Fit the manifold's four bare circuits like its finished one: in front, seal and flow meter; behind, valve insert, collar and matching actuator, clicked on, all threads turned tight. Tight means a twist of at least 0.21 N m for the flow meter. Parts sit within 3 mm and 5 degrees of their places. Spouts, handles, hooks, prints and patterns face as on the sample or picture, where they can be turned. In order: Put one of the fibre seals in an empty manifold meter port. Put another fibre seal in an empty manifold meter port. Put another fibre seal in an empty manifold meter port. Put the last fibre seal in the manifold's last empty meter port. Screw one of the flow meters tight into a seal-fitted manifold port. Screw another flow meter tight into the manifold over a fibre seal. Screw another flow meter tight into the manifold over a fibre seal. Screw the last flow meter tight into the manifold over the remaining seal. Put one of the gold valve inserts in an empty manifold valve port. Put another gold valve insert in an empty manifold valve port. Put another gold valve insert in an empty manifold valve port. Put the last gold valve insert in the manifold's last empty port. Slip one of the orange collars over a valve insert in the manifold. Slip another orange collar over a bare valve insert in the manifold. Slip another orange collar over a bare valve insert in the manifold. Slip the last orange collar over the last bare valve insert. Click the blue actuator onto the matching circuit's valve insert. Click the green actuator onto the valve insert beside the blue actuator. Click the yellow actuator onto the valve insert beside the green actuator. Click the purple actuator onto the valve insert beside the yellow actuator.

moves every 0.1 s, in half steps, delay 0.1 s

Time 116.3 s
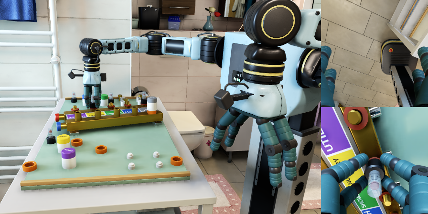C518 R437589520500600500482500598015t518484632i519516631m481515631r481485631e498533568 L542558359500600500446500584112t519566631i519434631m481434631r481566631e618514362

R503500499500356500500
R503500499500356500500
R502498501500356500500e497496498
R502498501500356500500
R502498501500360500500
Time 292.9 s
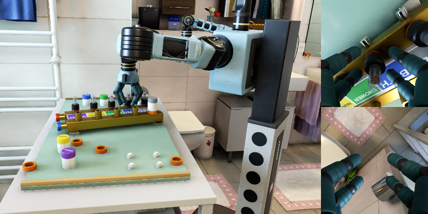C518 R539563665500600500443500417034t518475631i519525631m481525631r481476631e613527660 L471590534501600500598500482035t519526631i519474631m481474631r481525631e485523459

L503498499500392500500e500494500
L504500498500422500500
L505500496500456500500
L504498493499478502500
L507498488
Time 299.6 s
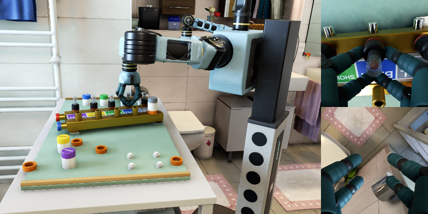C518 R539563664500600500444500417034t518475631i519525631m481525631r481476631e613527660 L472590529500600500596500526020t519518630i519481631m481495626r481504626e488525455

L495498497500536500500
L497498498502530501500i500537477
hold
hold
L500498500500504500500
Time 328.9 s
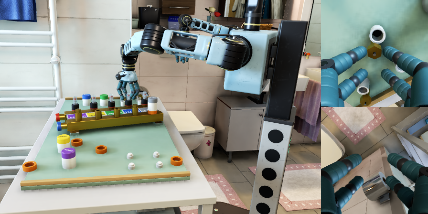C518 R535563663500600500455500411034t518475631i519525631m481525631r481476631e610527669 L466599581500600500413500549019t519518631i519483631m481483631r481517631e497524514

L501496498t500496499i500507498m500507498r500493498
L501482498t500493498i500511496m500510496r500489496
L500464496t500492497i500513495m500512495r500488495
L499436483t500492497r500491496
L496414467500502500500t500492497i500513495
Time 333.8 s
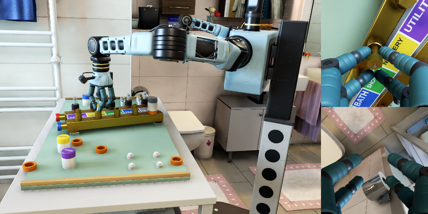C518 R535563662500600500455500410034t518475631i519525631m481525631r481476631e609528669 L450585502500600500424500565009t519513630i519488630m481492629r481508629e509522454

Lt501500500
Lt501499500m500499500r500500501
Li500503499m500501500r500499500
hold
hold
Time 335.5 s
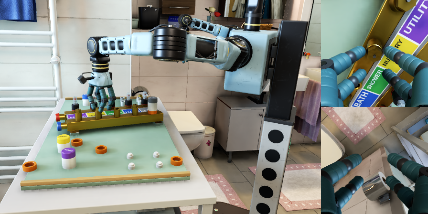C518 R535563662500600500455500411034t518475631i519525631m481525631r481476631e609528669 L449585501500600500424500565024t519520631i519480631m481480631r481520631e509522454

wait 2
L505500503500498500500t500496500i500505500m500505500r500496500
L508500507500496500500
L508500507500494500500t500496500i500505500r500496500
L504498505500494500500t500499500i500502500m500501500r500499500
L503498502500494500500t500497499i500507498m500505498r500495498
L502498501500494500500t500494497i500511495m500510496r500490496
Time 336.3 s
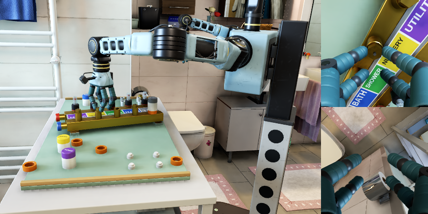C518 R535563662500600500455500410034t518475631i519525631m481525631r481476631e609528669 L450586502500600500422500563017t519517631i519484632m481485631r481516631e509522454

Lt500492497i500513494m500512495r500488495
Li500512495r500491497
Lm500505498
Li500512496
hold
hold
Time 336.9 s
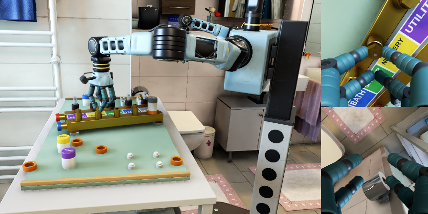C518 R535563662500600500455500410034t518475631i519525631m481525631r481476631e609528669 L450586502500600500421500561013t519515630i519486630m481494627r481507627e509522454

Lt500497499i500506498m500502500r500499500
Lt500501500i500500499m500500499r500500499
Lt500502500i500498500m500498500r500502500
L503496499t500504500i500497500m500496500r500504500
L503484499
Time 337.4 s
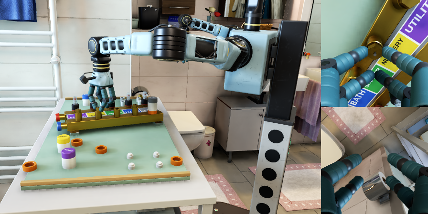C518 R535563662500600500455500411034t518475631i519525631m481525631r481476631e609528669 L450585502500600500421500561016t519517630i519484631m481493627r481508627e509522454

L502468504t500501500
L507448520500498500500i500498500m500493502r500506502
L515436541500496500500t500500501i500498500m500492503r500507503
L524438573500494500500t500501501i500498500m500492503r500508503
L534448599500492500500m500494502e476466548
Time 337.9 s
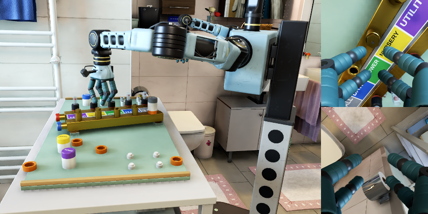C518 R535563662500600500455500411034t518475631i519525631m481525631r481476631e609528669 L451578505500600500420500560021t519519630i519481631m481486629r481514629e509520455

L539466619500490500500t500501500i500499500r500504501e470466561
L542478625500486500500e470466570
L541490627500484500500e470470578
L542498628503482499500m500499500e470476585
L541504630503478499500
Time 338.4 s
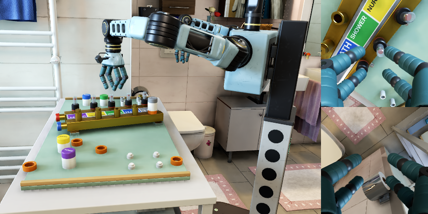C518 R535563663500600500455500411034t518475631i519525631m481525631r481476631e609527669 L458571528500600499416500554024t519520631i519480631m481480631r481520631e503513467

L541508630503476499500
L541512630502474501500
L541516627502476501500
L541520627502476501500
L542524625503478499500
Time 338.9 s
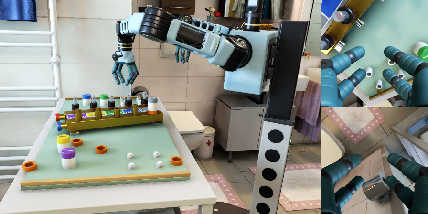C518 R535563663500600500455500411034t518475631i519525631m481525631r481476631e609527669 L466573556500600499408500539024t519520631i519480631m481480631r481520631e498510487

L541526627503478499500e503508616
L539530626503482499500
L538536623502484501500
L539540619502488501500
L536544608502490501500
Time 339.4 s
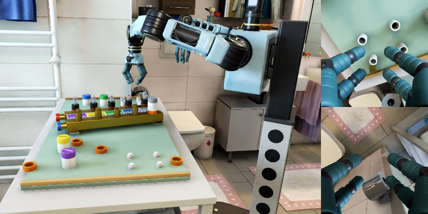C518 R535563663500600500455500411034t518475631i519525631m481525631r481476631e609527669 L474579582501600499403501525024t519520631i519480631m481480631r481520631e499512511

L531544593503492502500
L521544566503494502500
L512538542
L505526519
L503514507
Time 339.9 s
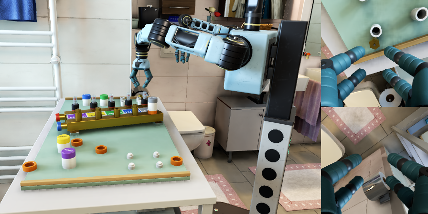C518 R535564663500600500455500411034t518475631i519525631m481525631r481476631e609527669 L480588601500600499402500519024t519520631i519480631m481480631r481520631e504520529

hold
hold
hold
L500498496
hold
L499504495500492500500t500501500i500499500m500499500r500501500
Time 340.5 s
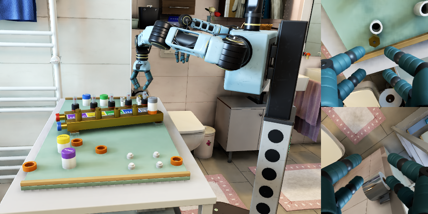C518 R535563663500600500455500411034t518475631i519525631m481525631r481476631e609527669 L480590602500600500402500519024t519520631i519480631m481480631r481520631e505521530

L498514496500478500500
L498528496500472500500
L498538496i500499500r500501500
L499542497
L499536497500496500500
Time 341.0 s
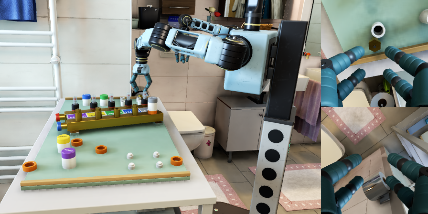C518 R535563663500600500455500411034t518475631i519525631m481525631r481476631e609527669 L480595602500600500400500507026t519521631i519479631m481479631r481521631e505523531

L502526497
L502514497
hold
hold
hold
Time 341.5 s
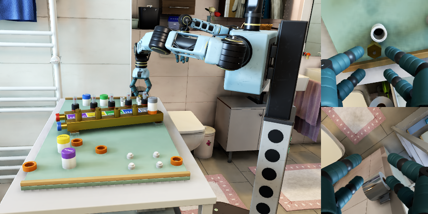C518 R535563663500600500455500411034t518475631i519525631m481525631r481476631e609527669 L479599602500600499400500506027t519521631i519478631m481479631r481522631e505526532

hold
hold
L500498496
L501498494
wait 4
Lt500496500i500505500m500505500r500495500
L501500498
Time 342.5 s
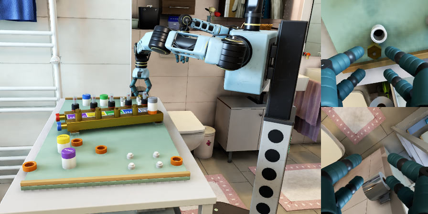C518 R535563663500600500455500410034t518475631i519525631m481525631r481476631e609527669 L479599601500600500400500506026t519521631i519478631m481479631r481521631e505526531

Lt500496500i500505500m500505500r500495500
Lt500496500i500505500m500504500r500495500
Lt500497499i500505498m500505498r500495498
L502496497t500497500i500502500m500502500r500498500
L502484497t500498499i500505498m500504498r500496498
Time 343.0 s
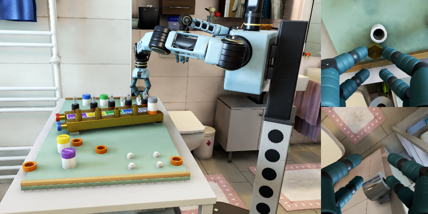C518 R535563663500600500455500411034t518475631i519525631m481525631r481476631e609527669 L479599602500600500400500506015t519516631i519484631m481486630r481514630e505526531

L500468496t500495498i500509497m500507497r500492497
L498450487t500492497i500514495m500511496r500489496
L496438472500498500500i500513495
L492432444500496500500r500494498
L486430417500492500500
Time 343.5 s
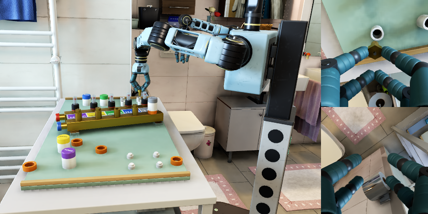C518 R535564663500600500455500410034t518475631i519525631m481525631r481476631e609527669 L479591599500600500400500505013t519515630i519486631m481494628r481506628e504522529

L482432394500490500500
L480434381500488500500e480446390
L479440376501486498500e487454385
L480446374499482497500
L479452371498480499500
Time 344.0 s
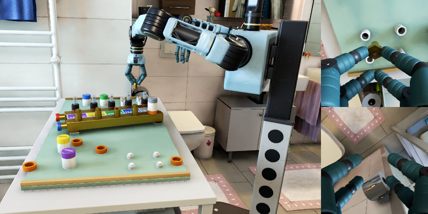C518 R535563663500600500455500410034t518475631i519525631m481525631r481476631e610527669 L475577578499600501400499497013t519515630i519486631m481493628r481506628e499510508

L477454370498478499500
L478458368498476499500
L477462367498474499500
L478468366498474499500
L476474365498476499500
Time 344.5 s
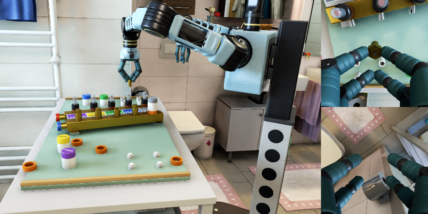C518 R535563663500600500455500410034t518475631i519525631m481525631r481476631e610527669 L470568551499600501402499481013t519515630i519486631m481493628r481506628e501506483

L477482363498478499500e531514405
L476488365498480499500e535518409
L478502366498484499500
L479518371498486499500
L482540389498490499500e526554436
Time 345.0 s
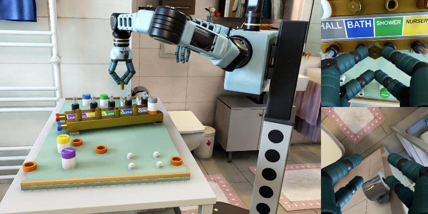C518 R535563662500600500455500410034t518475631i519525631m481525631r481476631e609527669 L464566523500600501406500467013t519515630i519486631m481493628r481506628e508510461

L487558413497492498500
L491562445
L497554470497496501500
L500534488
hold
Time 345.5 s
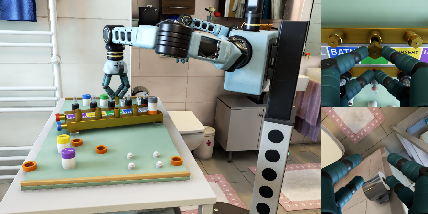C518 R535563662500600500455500411034t518475631i519525631m481525631r481476631e609528669 L462577509500600500407501462013t519515630i519486631m481493628r481506628e512519451

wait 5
L502498501
hold
hold
hold
L503508499
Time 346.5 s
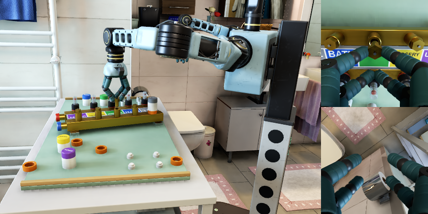C518 R535563662500600500455500410034t518475631i519525631m481525631r481476631e609528669 L462578509500600500407500462013t519515630i519486631m481493628r481506628e512520451

L504518500
L504526500
L503530499e495518501
L503528499e495518501
L503526499e498512499
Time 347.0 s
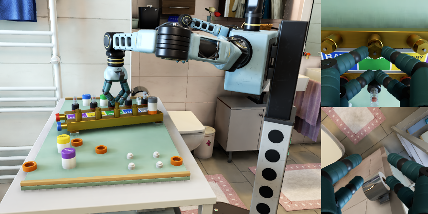C518 R535563662500600500455500410034t518475631i519525631m481525631r481476631e609528669 L462582509500600500407500462013t519515630i519486631m481493628r481506628e511521451

L503516499
L503508499
hold
hold
hold
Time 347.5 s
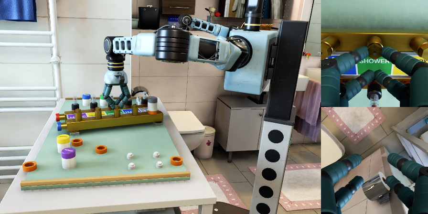C518 R535563662500600500455500411034t518475631i519525631m481525631r481476631e609528669 L462585509500600500407500462013t519515630i519486631m481493628r481506628e511523451

hold
Lt500496499i500506498m500502499r500498499
Lt500501500i500501500m500499500r500499500
Lt500502500i500498500m500498500r500502500
L503496499t500504500i500496500m500496500r500504500
L501484498i500496500m500496500r500505500
L499468495500502500500m500495501r500505501
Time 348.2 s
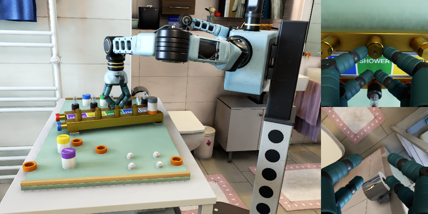C518 R535563662500600500455500410034t518475631i519525631m481525631r481476631e609528669 L462585509500600500407500462018t519518631i519484631m481491628r481508628e511522451

L488456477500508500500i500498500m500493502r500508502
L475452452500514500500m500493502r500508502
L457462421500528500500t500501500i500499500m500493502r500507502
L442476398500542500500i500499500r500505501
L434494384500558500500r500503501
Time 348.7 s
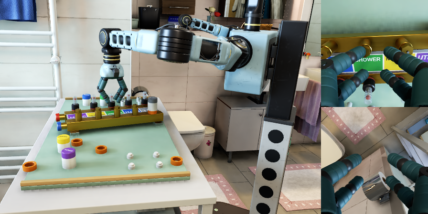C518 R535563663500600500455500410034t518475631i519525631m481525631r481476631e609528669 L458578503500600500405500469023t519520631i519480631m481483630r481517630e513522449

L433508378499568502500
L433522378499572502500m500499500
L435532382499568502500e489500510
L441542392497556501500
L449548409496540502500
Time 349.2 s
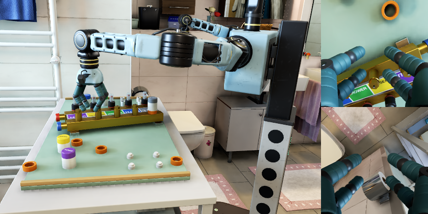C518 R535563662500600500455500411034t518475631i519525631m481525631r481476631e609528669 L444580479501600501401501514025t519521631i519480631m481480631r481520631e514525448

L465550435496526502500
L478546459498516503500
L492532479
hold
hold
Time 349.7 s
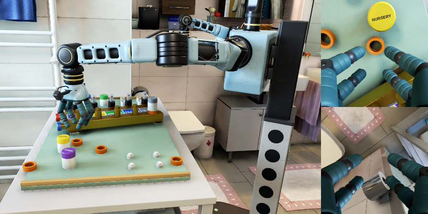C518 R535563662500600500455500410034t518475631i519525631m481525631r481476631e609528669 L436589465501600500406500534025t519521631i519480631m481480631r481520631e511526451

hold
hold
L500510500t500502500i500498500m500498500r500502500
L500524500
L500540500r500502500
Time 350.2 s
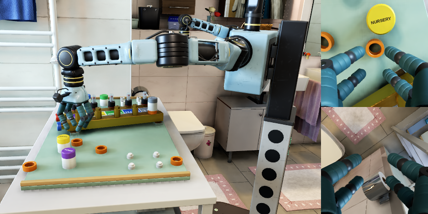C518 R535563662500600500455500411034t518475631i519525631m481525631r481476631e609528669 L436591465500600500406500534026t519521631i519479631m481479631r481521631e511526451

L502550501
L502550501
L503542499
L503532499
L503524499
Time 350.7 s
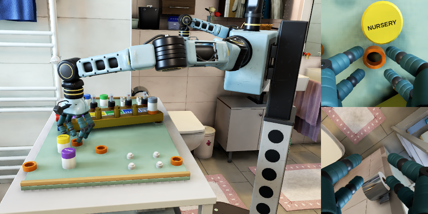C518 R535563662500600500455500410034t518475631i519525631m481525631r481476631e609528669 L436600465500600500406500534028t519522631i519478631m481478631r481522631e510528452

L502514501
hold
hold
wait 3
L503498499500502500500t500490500i500505500m500504500r500495500
hold
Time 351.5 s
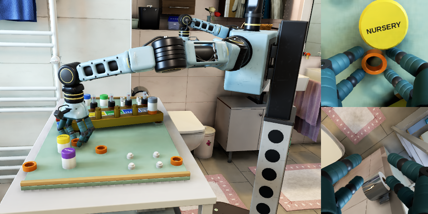C518 R535563662500600500455500411034t518475631i519525631m481525631r481476631e609528669 L435603465500600500406500534028t519522631i519478631m481478631r481522631e509529453

Lt500496500i500505500m500504500r500495500
Lt500497500i500505500m500504500r500495500
Li500505500m500504500r500495500
Lm500504500
Lt500497499i500505498m500505498r500495498
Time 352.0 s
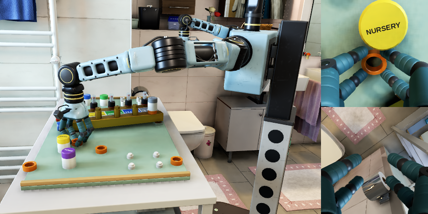C518 R535563662500600500455500410034t518475631i519525631m481525631r481476631e609528669 L436603465500600500406500535014t519514631i519484631m481482631r481516631e509529453

L502496501t500493497i500511495m500511496r500489495
L502486501t500490495i500516492m500516493r500484492
L502470504i500515494
L502444508t499492497m500514494r500486494
L500422519
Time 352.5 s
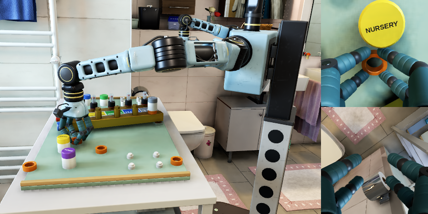C518 R535563662500600500455500411034t518475631i519525631m481525631r481476631e609528669 L435601465500600500406500535006t520510629i519488630m481485630r481514630e509529452

L496406537t499495498i500512495
L491402558500502500500
L488412579
L484426593500504500500e469466552
L485448596e468466558
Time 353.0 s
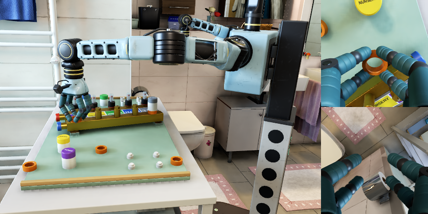C518 R535563662500600500455500411034t518475631i519525631m481525631r481476631e609528669 L434584474500600500407500536005t520510629i519488630m481485630r481514630e508524454

L486468590e468478558
L489492568
L494508545
L498512522
hold
